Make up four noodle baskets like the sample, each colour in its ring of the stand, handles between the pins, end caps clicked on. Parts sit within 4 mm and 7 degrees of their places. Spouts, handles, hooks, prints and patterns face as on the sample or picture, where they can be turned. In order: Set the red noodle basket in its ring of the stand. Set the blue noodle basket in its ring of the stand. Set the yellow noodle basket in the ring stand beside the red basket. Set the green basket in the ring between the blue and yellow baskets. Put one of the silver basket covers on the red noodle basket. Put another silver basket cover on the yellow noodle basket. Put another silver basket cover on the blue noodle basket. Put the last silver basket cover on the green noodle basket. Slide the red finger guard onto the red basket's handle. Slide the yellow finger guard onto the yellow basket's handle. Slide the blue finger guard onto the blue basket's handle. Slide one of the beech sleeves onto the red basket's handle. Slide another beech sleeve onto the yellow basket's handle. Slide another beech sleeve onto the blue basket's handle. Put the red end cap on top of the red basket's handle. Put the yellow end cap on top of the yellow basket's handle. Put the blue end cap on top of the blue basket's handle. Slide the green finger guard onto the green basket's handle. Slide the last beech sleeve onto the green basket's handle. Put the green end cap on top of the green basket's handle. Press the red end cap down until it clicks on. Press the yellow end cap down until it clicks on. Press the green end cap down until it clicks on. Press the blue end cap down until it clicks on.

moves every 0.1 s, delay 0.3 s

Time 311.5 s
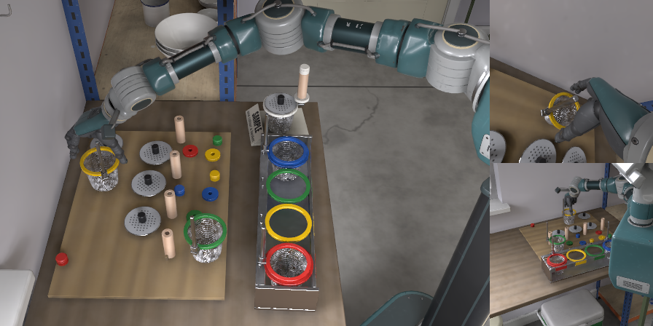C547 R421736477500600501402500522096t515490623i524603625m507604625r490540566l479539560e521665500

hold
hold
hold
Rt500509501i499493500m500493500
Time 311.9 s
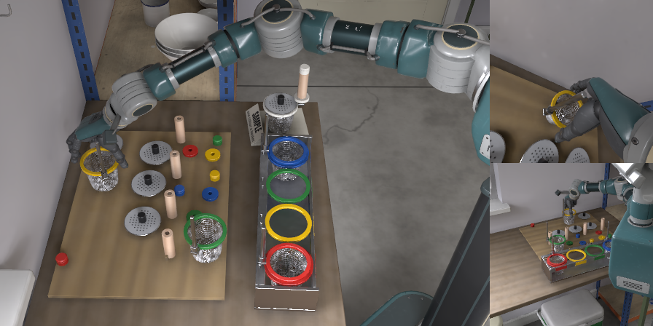C547 R421739477500600501402500522096t515490623i524603625m507604625r490540566l479539560e521666499

Rt500514501i499488500m500488500
Rt500513501i500488500m500487501
Rt500502500i500501500m500499500
Rt500511501i500498501m499498500r500500498l500501498
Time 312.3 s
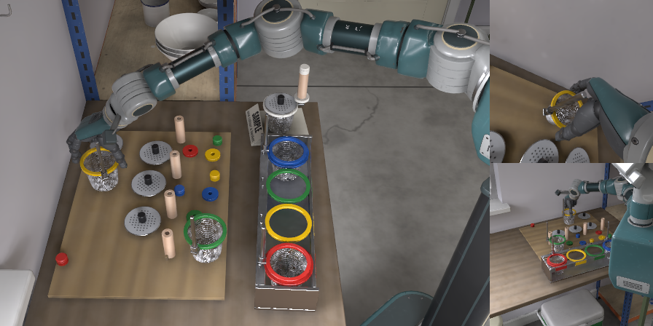C547 R421739477500600501402500522084t515498625i523596625m507597625r490540566l479539560e521666499

Rt500520502i499493502m499494500r500500497l501500497
Rt501522501i499489502m500490500r500500497l501500497
Rt501522500i499487501m500487500r500500497l501500497
R503494500r500500497
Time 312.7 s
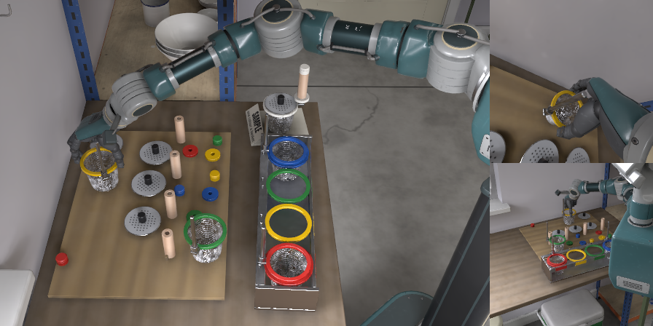C547 R421739477500600501402500522081t515500625i524596626m506596625r490540564l479539558e521666499

R504485499500498500500r500500497l500500498
R509473497500492501500t501523500r500500497l500500498
R517466494500483501500
R524463492499475500500m500489500r500501498l500501498
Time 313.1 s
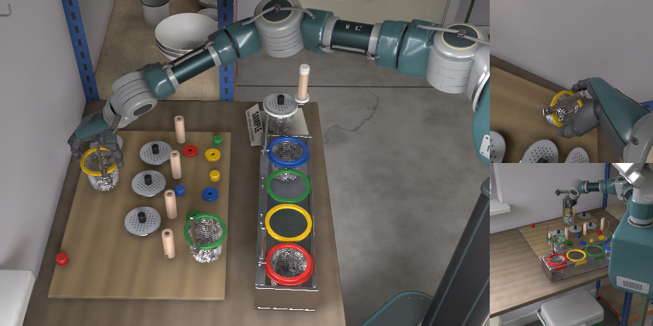C547 R421738477500600501402500522080t515500625i523595626m506595625r490540561l479539555e521666500

R528464490499470500500
R528466489499469500500
R528469488500468500500m500489499r499501498l500501499
R527471488500468500500
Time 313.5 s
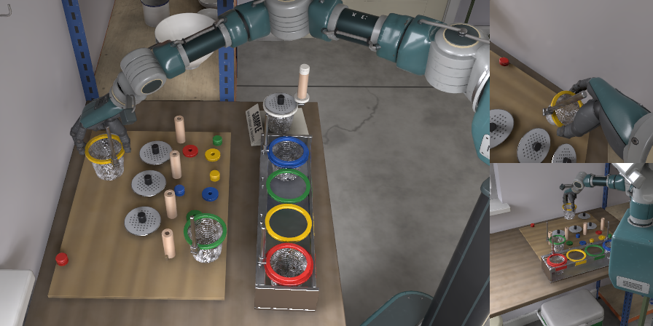C547 R429723474500600501400500491080t515500625i523595626m506595625r490540558l479540553e528661512

R528474489500468500500
R528476489499469500500t500523500r500502499l500501499
R528479489499469500500
R528481489499469500500
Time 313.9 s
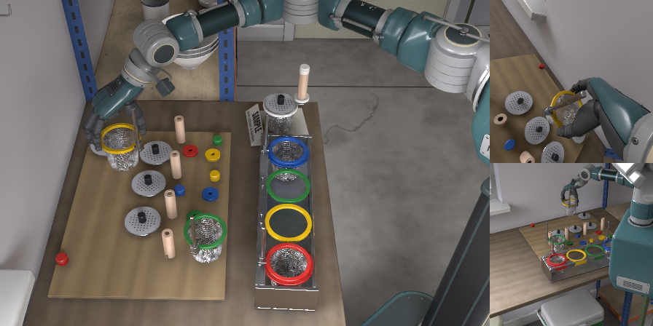C547 R439712470499600501413500450080t515500625i523595626m506595625r490541556l478541552e533659519

R528484488500468499500
R528485488500468499500
R528487489500469499500
R528488489499469500500
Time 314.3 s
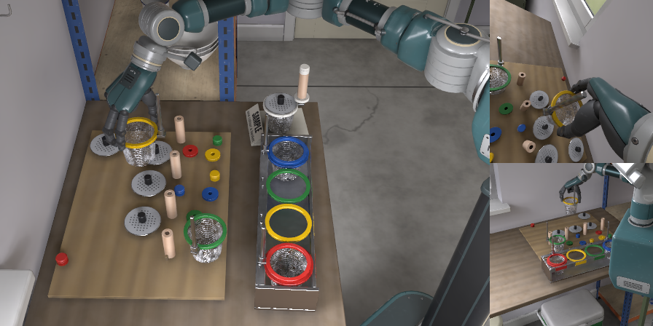C547 R449705465499600500442500418080t515500625i523595626m506595625r490543556l478542551e536658522

R528489489499469500500
R528490489500469500500
R528491489500469499500
R527491489500469499500
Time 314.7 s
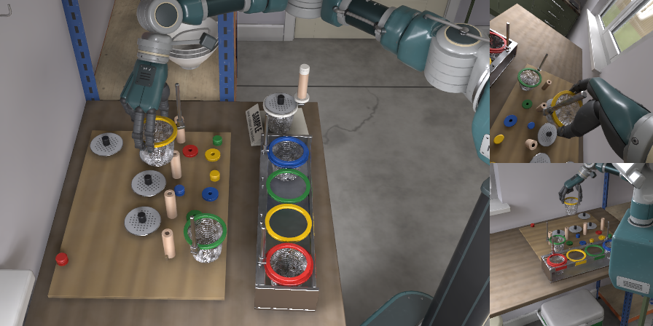C547 R460700461499600499482499402080t515500625i523595626m506595625r490543556l478542551e535658521

R527492489500469499500
R527493489500469500500
R528494489500469500500
R528495489500469500500
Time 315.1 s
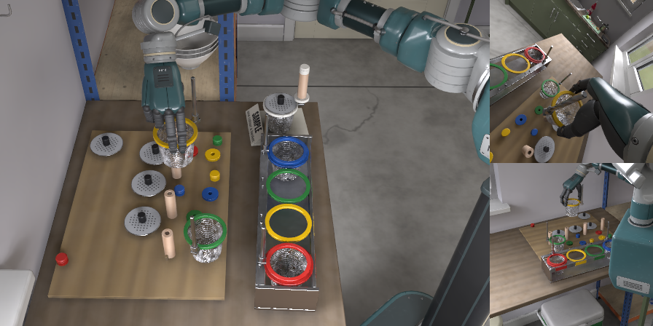C547 R470697456500600499525499403080t515500625i523595626m506595625r490543556l478542551e532658517

R528495489500469500500
R527496489501469500500
R527497490501469500500
R528498490500469500500
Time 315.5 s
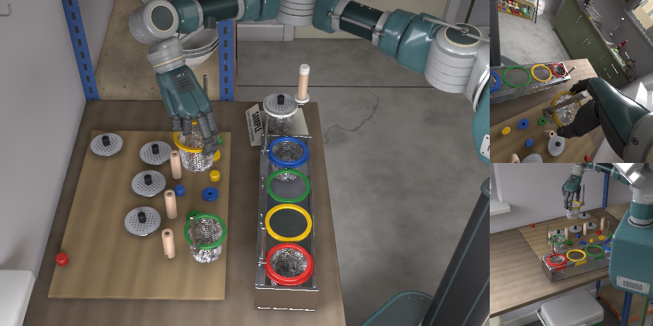C547 R479695452500600499559499419080t515500625i523595626m506595625r490543556l478542551e529658514

R528498490500470499500
R527499489500470500500
R527501489501469500500
R528503489500469500500
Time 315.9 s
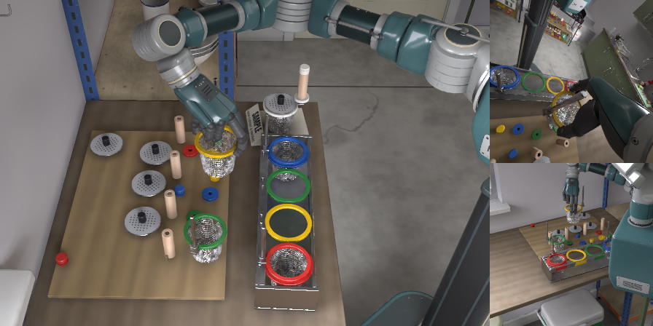C547 R491694447500600499590500456080t515500625i523595626m506595625r490543556l478542551e525659508

R528505489500469500500
R527507490500470500500
R527508489501470500500
R528511489501470500500e495484488
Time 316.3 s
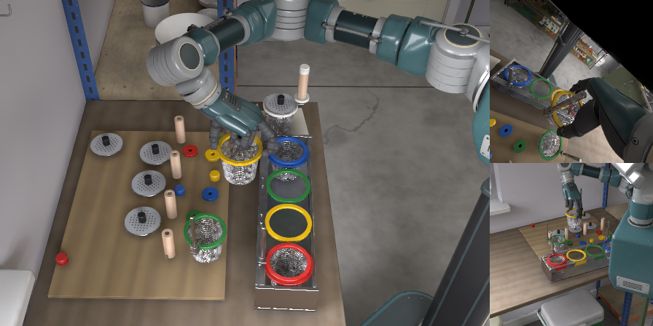C547 R500695443500600499600500493080t515500625i523595626m506595625r490543556l478542551e523660504

R528514489500469500500e494489486
R527518490500469500500e494496486
R527521489500469500500e493502484
R526524490500471500500e493500482
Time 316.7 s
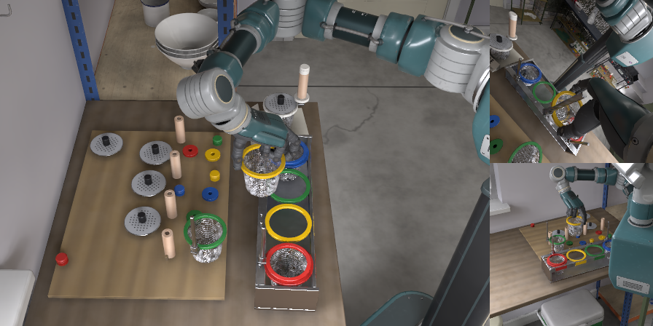C547 R512700438500600500592500540080t515500625i523595626m506595625r490543556l478542551e520653499

R524527491500475499500e494499484
R518525493500481499500
R510519496500490500500
R504510499500496500500
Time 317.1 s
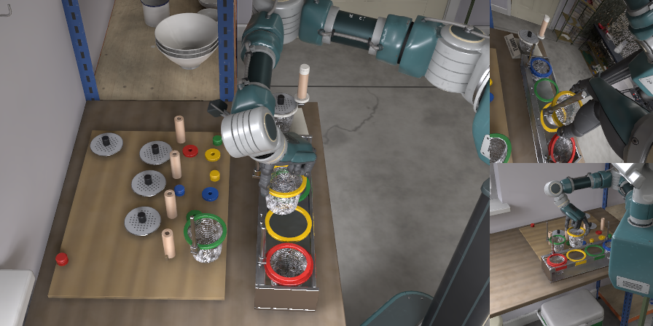C547 R521708435500600500571500570080t515500625i523595626m506595625r490543556l478542551e518653493

R502504500
R502500500
hold
hold
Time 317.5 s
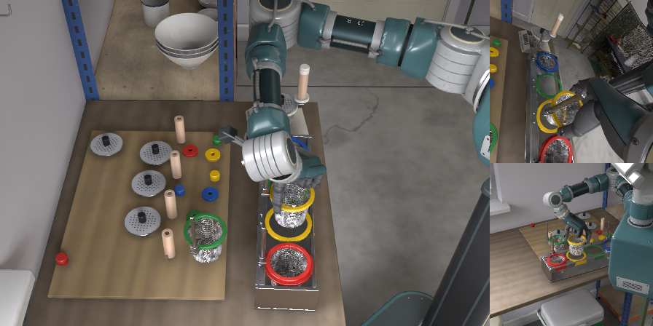C547 R524716433501600500561499579080t515500625i523595626m506595625r490543556l478542551e516655489

hold
R502508500500501500500t502523500
R502519500500502500500
R502528500
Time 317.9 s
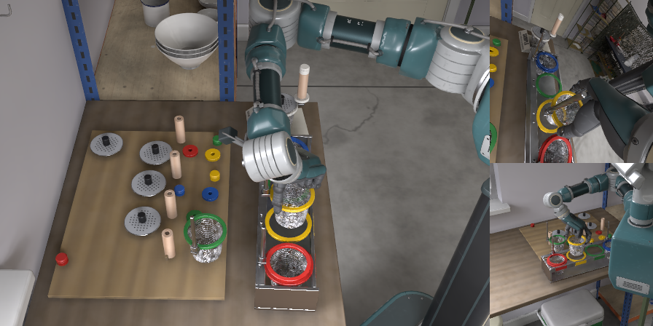C547 R524716433501600500561499579080t515500625i523595626m506595625r490543556l478542551e516655489

R501531500
R501532500
R502529500
R502521500e499505496
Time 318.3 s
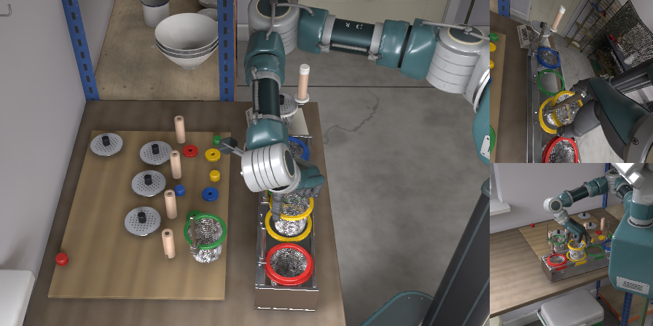C547 R524726433501600500562499578080t516500625i523595626m506595625r490543556l478542551e516658488

R502512500499501501500
R501504499
Rt500523500
hold
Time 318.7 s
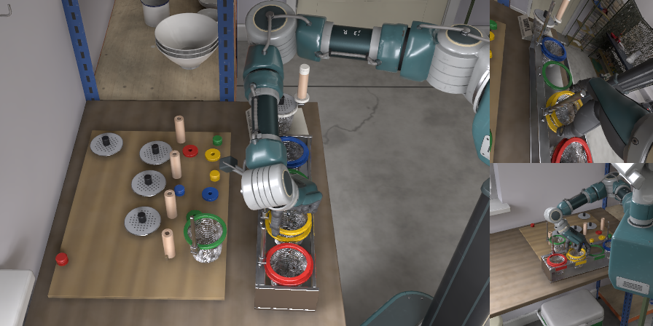C547 R524735433500600500562500578080t516500625i523595626m506595625r490543556l478542551e516661486

hold
R502500500t500512501i499494501m500495500
R502501500t501500500i500499500m500499500
Rt500499500i500501500m500501500
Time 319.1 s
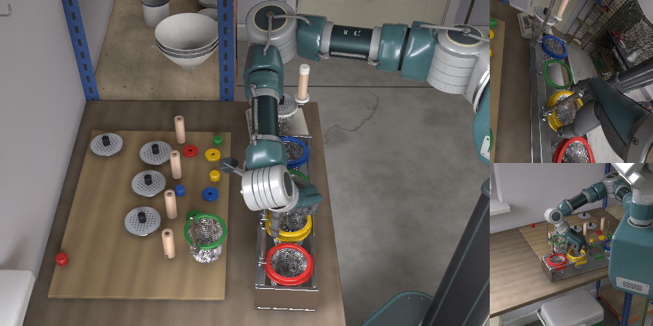C547 R524735433500600500563500578080t516500625i523595626m506595625r490543556l478542551e516661487

R501501500t500499500i500502500m500502500
R501499500t500499500i500502500m500502500
Rt500498500i500503500m500503500
Rt500497500m500503500
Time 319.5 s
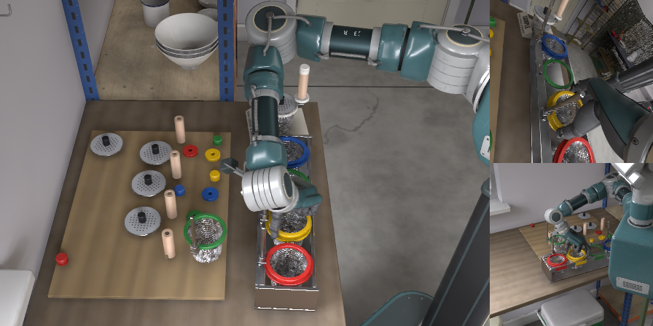C547 R524736433500600500563500578084t516497624i523596626m506597625r490543556l478542551e516661487

R501496500t500497500m500503500r500498502l500499502
R501487500i500501500r500499504l500499503
R501475500500501500500r500497505l501498506
R498465499500510500500i500501500r500499506l501499504
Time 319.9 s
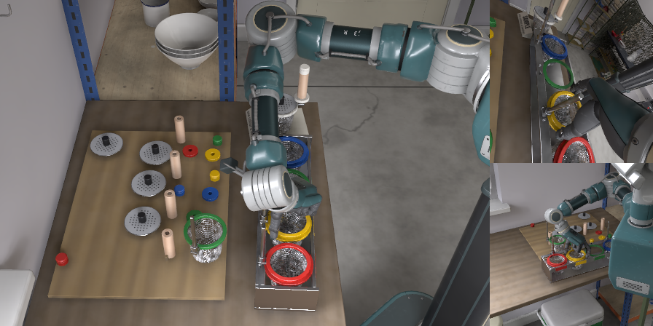C547 R524736433500600500563500578090t516494624i523599626m506600625r490543556l478542551e516661487

R493458498500520500500l500500503
R490458498501527500500r500501503l500500502
R489460497501529500500t499500500r500500502e505486513
R489463496500530500500r500500502
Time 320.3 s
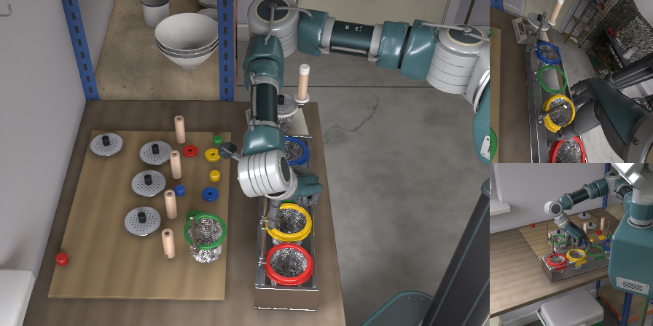C547 R523723433500600499572500569092t516493624i523601626m506601625r490540563l478540557e517658490

R489466495500530500500l501500501
R490471495500530500500r500500501
R490474495500530500500l500499501
R490477494500530500500l500499501
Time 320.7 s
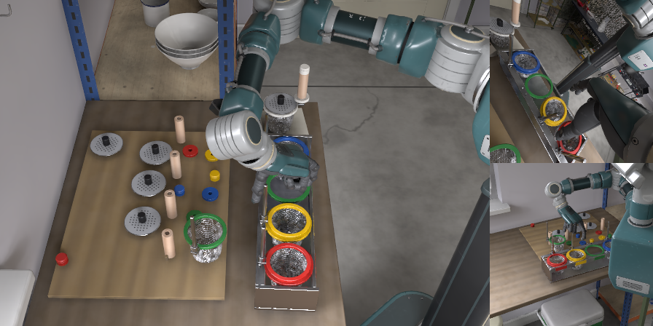C547 R517708432500600500594500534093t515493624i523601626m506601625r490540565l478540558e519653495

R490480494500529500500
R490483494500529500500
R489484494500530500500e507495513
R490486494500530500500
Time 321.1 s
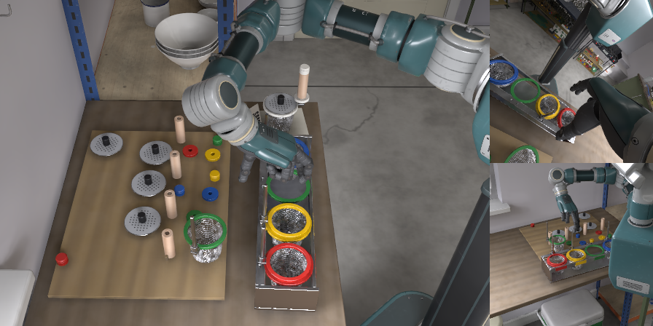C547 R513698430501600500600499493093t515493624i523601626m506601625r490540566l479539560e521652500

R490487494500530501500
R490489494500530500500
R490489494500530500500
R490490494500530500500
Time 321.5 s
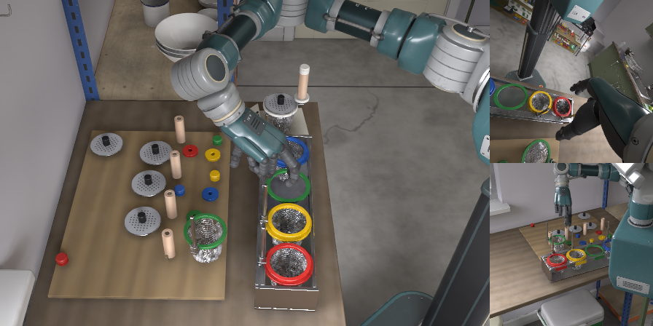C547 R508693427501600500591499458093t515493624i523601626m506601625r490540566l479539560e523651503

R490491494500530501500
R490492495500530501500
R490493496500530500500
R490495496500529500500
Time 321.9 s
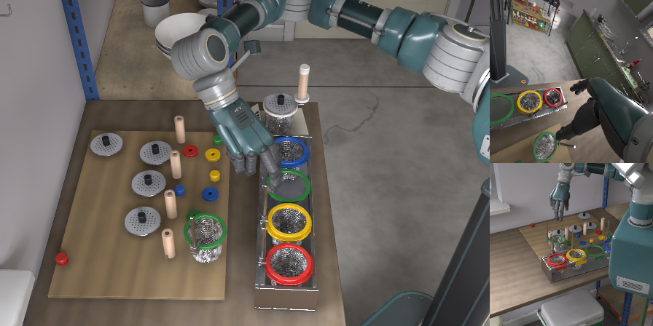C547 R503689425501600500561500421093t515493624i523601626m506601625r490540566l479539560e527652510

R490496497500529500500
R490497497500527501500
R491498498500526501500
R492499499500524500500
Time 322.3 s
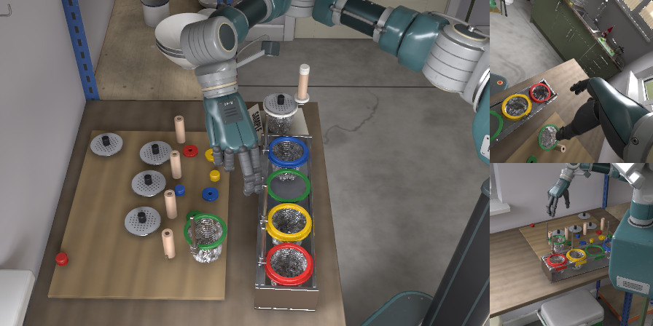C547 R498687424501600500529500404093t515493624i523601626m506601625r490540566l479539560e529653513

R492500500500524500500
R492501500500523500500
R492503500500523500500
R491505502500524500500
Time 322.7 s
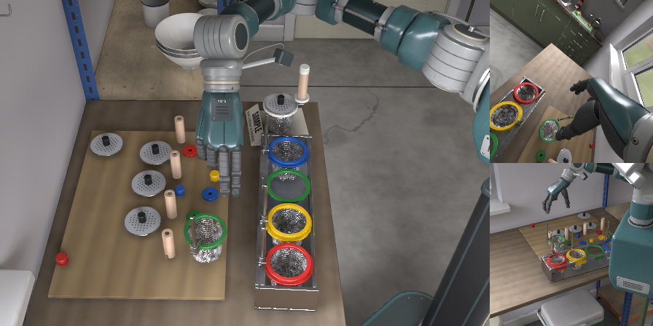C547 R494686423501600500494500400093t515493624i523601626m506601625r490540566l479539560e531653517

R491508503500525500500
R490512504500527500500
R489516505501529500500
R488520506501530500500
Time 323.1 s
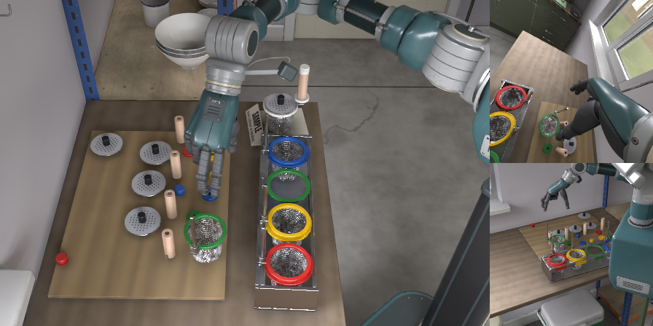C547 R490688424501600500462500407093t515493624i523601626m506601625r490540566l479539560e533654518

R488523507500530501500
R490528507500527501500e501500500
R492529507500522500500e500500499
R496523504500514500500e499501499
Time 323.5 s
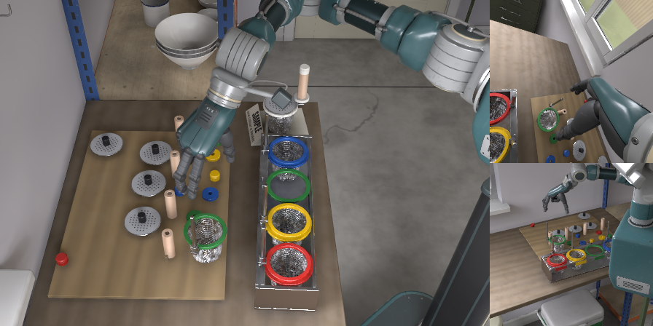C547 R484696426501600500426500433093t515493624i523601626m506601625r490540566l479539560e533656519

R499516502e500502498
hold
hold
R502500500500501500500
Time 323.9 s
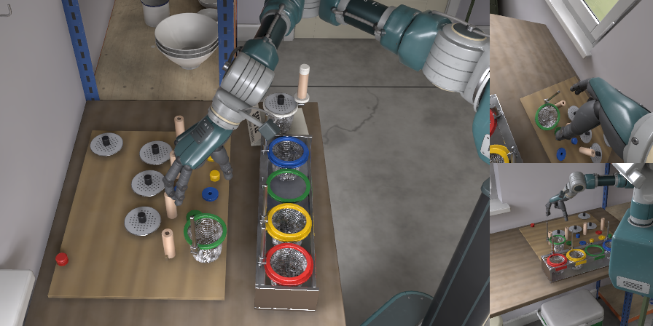C547 R481706429501600500413500451093t515493624i523601626m506601625r490540566l479539560e533656519

hold
hold
R501499500
hold
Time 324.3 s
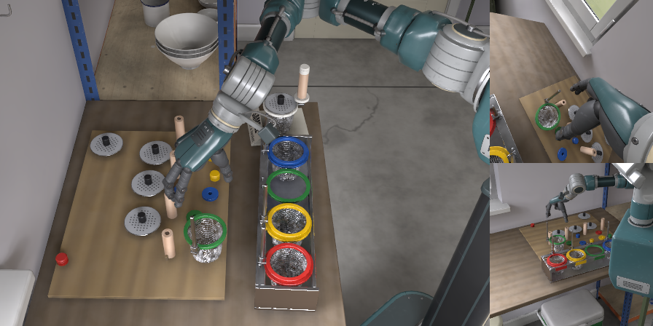C547 R481707429501600500413500451093t515493624i523601626m506601625r490540566l479539560e533656518

hold
hold
R502508499t500497499i500503499m500503500
R502519499501501501500
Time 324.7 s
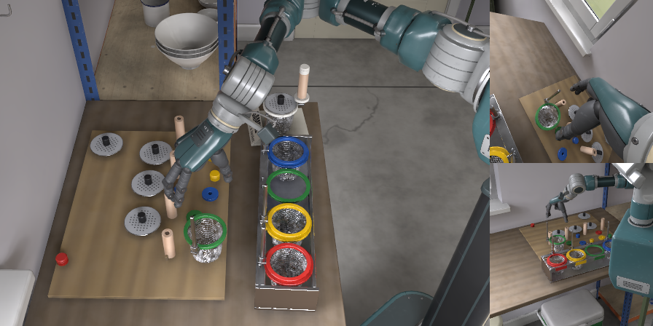C547 R481707429501600500413500451093t515493624i523601626m506601625r490540566l479539560e533656518

R501533499
R501541499
R501546500
R502546499
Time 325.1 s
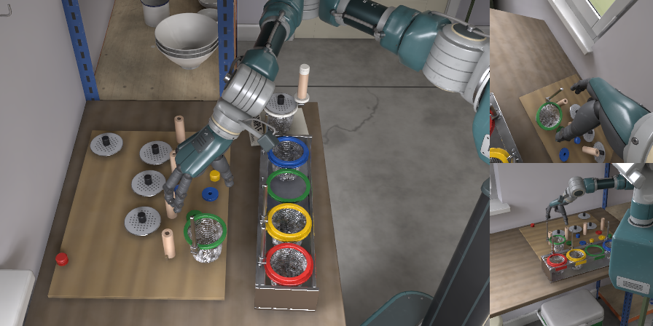C547 R481714428500600501412500452096t515490623i524604625m506603625r490540566l479539560e532656518

R502540499
R502533500
R502522500
R502513500e497500497
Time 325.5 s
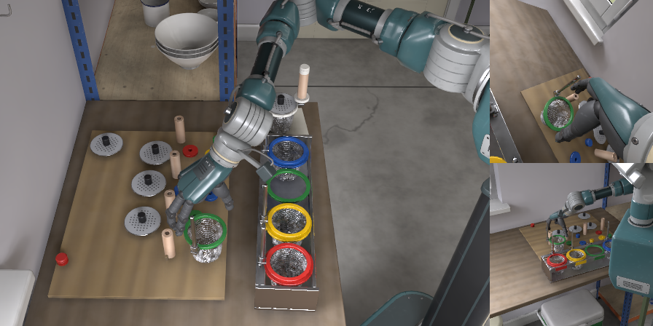C547 R481732428500600501412500452096t515490623i524604625m506604625r490540566l479539560e530659515

R501505500e498498498
hold
hold
hold
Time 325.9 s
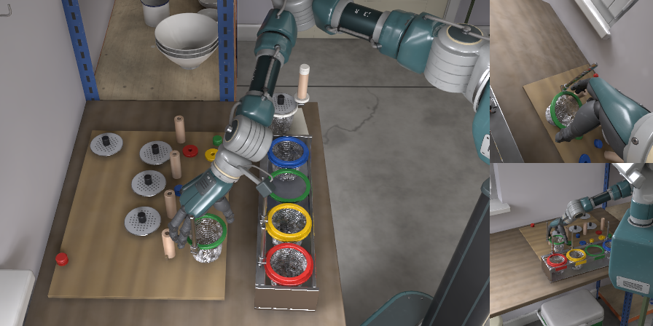C547 R481739428500600501412500452096t515490623i524604625m506604625r490540566l479539560e529660513

hold
Rt500509501i500492501m500494500
Rt500515501i500486501m500489500
Ri500487500m500488500
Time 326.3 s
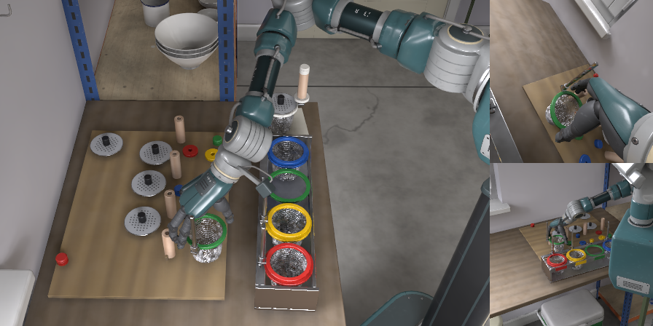C547 R481739428500600501412500452096t515490623i524604625m506604625r490540566l479539560e529659513

Rt500501500i500501500m500501500
Rt501510502i500499501m500500501r500500498l500500499
Rt501519502i499494502m500495500r500500497l501500497
Rt501522501i499489502m500490500r500500497
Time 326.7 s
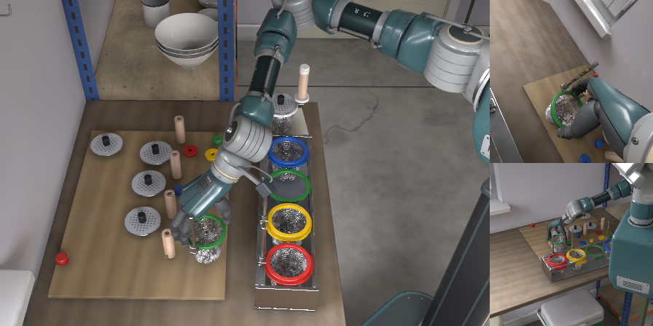C547 R481739428500600501412500452082t515498624i524595625m506596625r490540566l479539560e529659513

Rt501519501i499488502r500500497l501501497
R501494499t501519500i499487501m500489500r500500497
R502484500r500500497l500500498
R502470500t500520500r500500497l500500498
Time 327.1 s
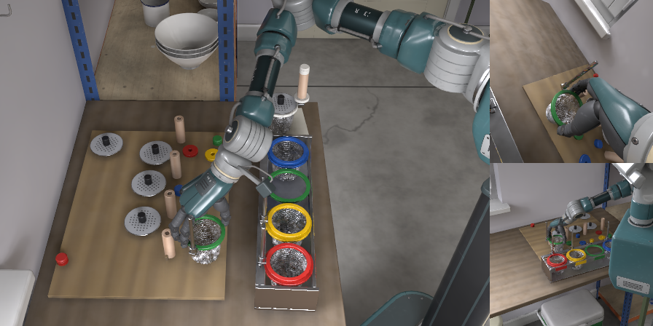C547 R481739428500600501412500452080t515502625i524597626m506597626r490540563l479539557e529659513

R502458501
R501449500i499489501r500501497l500501498
R501446500
R502446500500499500500
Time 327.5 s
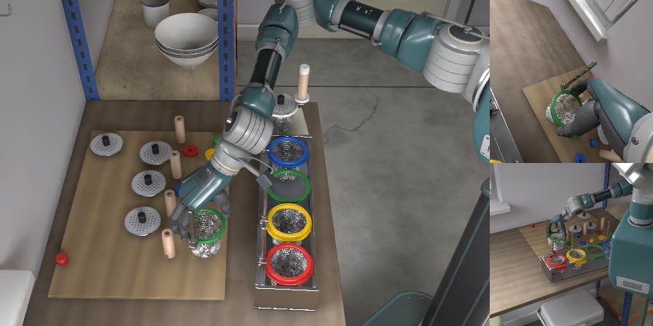C547 R481729428500600501412500452080t515501625i524595626m506596626r490540559l479540554e530658516

R502446500t501521500r499501499l500501499
R501446500
R501446500
R502450500r500502499l500501499
